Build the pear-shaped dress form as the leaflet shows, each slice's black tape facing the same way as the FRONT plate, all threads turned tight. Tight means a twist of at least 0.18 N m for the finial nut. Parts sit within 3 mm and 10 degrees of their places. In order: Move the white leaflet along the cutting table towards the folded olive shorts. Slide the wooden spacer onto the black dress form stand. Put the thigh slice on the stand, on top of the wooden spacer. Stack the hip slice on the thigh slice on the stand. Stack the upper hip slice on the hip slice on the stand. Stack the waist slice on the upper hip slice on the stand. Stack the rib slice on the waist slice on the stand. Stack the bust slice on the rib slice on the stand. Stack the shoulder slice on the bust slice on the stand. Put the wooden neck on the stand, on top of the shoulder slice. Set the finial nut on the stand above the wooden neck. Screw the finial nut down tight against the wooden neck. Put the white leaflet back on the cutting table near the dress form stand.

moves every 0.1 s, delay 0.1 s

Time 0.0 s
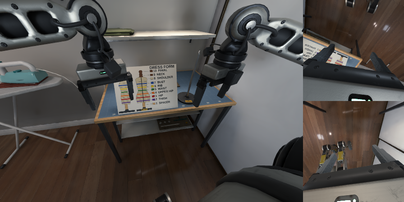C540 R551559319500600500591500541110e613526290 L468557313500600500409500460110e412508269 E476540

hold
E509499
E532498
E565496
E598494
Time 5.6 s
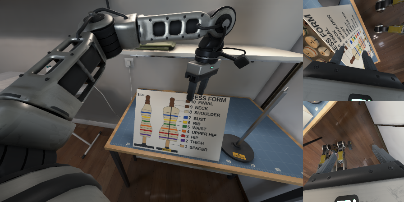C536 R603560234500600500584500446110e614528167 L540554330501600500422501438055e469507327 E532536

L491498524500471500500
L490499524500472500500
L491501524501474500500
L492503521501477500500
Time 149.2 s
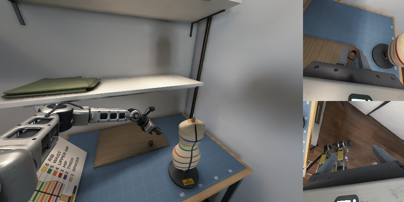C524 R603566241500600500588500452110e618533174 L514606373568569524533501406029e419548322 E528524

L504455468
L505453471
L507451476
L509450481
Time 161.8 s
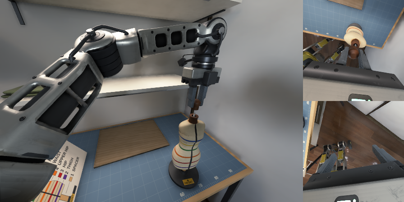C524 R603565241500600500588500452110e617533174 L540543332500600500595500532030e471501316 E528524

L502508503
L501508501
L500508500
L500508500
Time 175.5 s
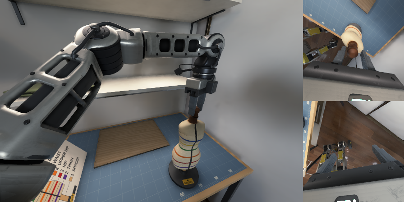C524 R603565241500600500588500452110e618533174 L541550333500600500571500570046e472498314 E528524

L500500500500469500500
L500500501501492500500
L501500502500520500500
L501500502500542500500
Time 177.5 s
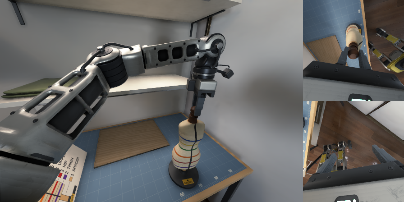C524 R603565241500600500588500452110e618533174 L542550333500600500476500403031e472509320 E528524

L500500502500553500497
L500500502500553500496
L501500501500553500509
L500500502500553500500
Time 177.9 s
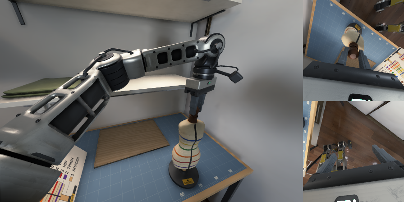C524 R603565241500600500588500452110e618533174 L541550333500600500414500448030e472512321 E528524

L500500502500553500500
L501500502500553500500e501501500
L501500501500554500500
L501501501500554500500
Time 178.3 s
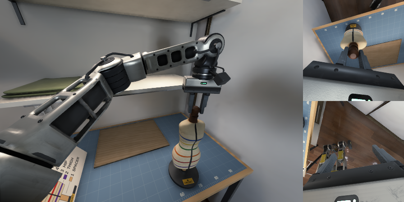C524 R603565241500600500588500452110e618533174 L541550333500600499403500524031e473514322 E528524

L501500502500553500500
L501500502501549500500
L501500501501531499500
L500500500500512499500
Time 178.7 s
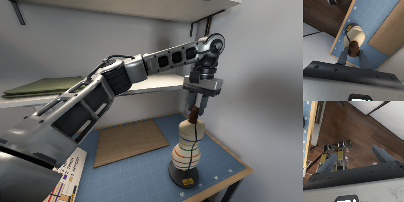C524 R603565241500600500588500452110e618533174 L541550333499600500447500585031e474516322 E528524

hold
hold
L500500501500500500515
L500500501500497500500
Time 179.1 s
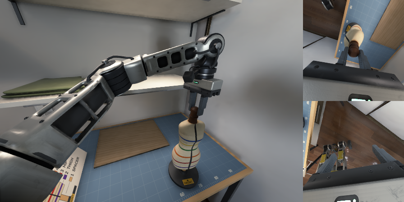C524 R603565241500600500588500452110e618533174 L541550333500600500456500590031e473516322 E528524

L500500500500478500500
L500500499500458500500
L500500500500449500500
L500500500500447500500
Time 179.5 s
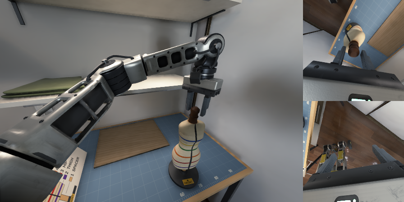C524 R603566241500600500588500452110e618533174 L541550333500600500424500565046e473515322 E528524

L500500500500447500500
L500500500500447500500e499492497
L500500500500447500500
L500499500500446500500
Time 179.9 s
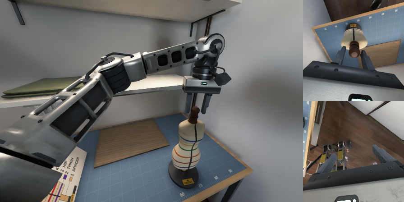C524 R603565241500600500588500452110e618533174 L541550333500600500400500502046e473513321 E528524

L500500500500446500500
L500500500501447500500
L500500500501447500500
L500500500500447499500
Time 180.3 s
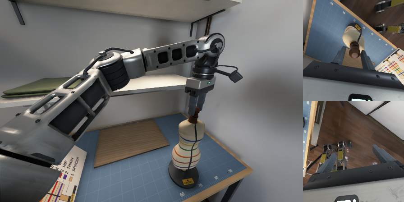C524 R603565241500600500588500452110e618533174 L541550333499600500428500430046e473511321 E528524

L500500500500447499500
L500500500500447500500e498491496
L500500500500447500500
L500500500500446500500
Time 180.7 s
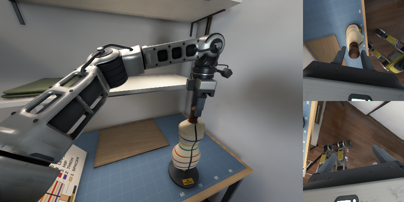C524 R603565241500600500588500452110e618533174 L541550333500600500498500400046e472508319 E528524

L500500500500446500500
L500500500500447500500
L500500500501447500500
L500500500501447500500
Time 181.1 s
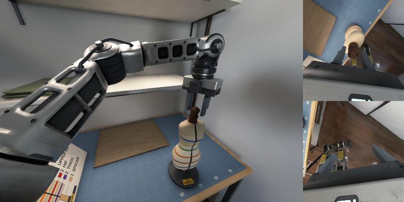C524 R603566241500600500588500452110e618533174 L541550333500600500570500429046e472506318 E528524

L500500500500447500500
L500499500500447500500e500490494
L500499500500447500500
L500500500500447500500
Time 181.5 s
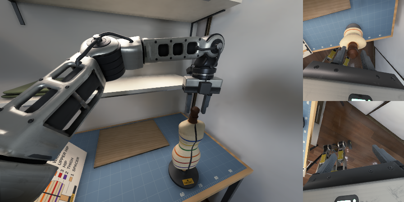C524 R603566241500600500588500452110e618533174 L541550333500600500600500499046e472502316 E528524

L500501500500447500500
L500500500501446500500
L500499500501446500500
L500500500500451500460
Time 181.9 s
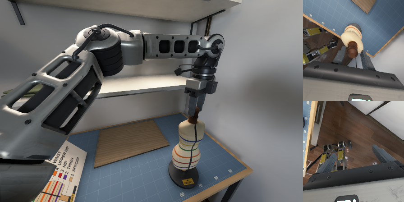C524 R603566241500600500588500452110e618533174 L541550333500600500571500570046e472499314 E528524

L500500500500469500460
L500500500500492500460
L501501501500521499500
L501502502500543500500e498506504
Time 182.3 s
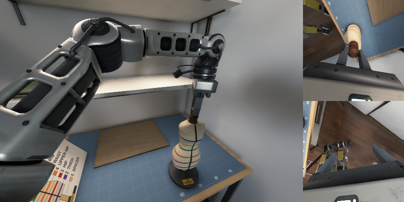C524 R603566241500600500588500452110e618533174 L541550333499600500532500595030e473497313 E528524

L501503502500553500500
L501503502500555500500
L501503502500556500500
L501503502500556500500
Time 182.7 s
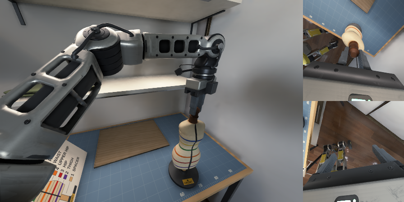C524 R603566241500600500588500452110e618533174 L541550333500600500585500553029e472500315 E528524

L501503502500555500500
L501503502500555500500
L501503503500556500500
L501504503500556500500e500507504
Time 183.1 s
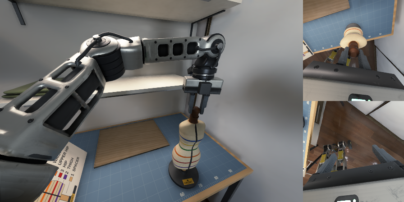C524 R603565241500600500588500452110e618533174 L541550333500600500597500476029e472504317 E528524

L501504502500555500500
L501504502500555500500
L501504502500556500500
L501504502500552500500
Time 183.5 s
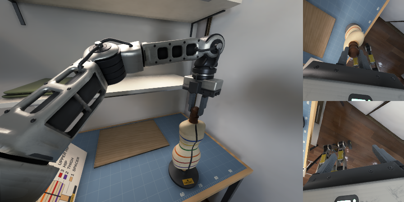C524 R603565241500600500588500452110e618533174 L541550333500600500550500413029e472507319 E528524

L501504502500533500500
L501504502501513500500
hold
hold
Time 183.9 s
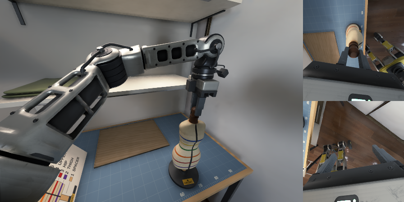C524 R603566241500600500588500452110e618533174 L541550333500600499504499400029e472509320 E528524

hold
L501504502501517500500
L501504502500532500500
L502504502500538500500
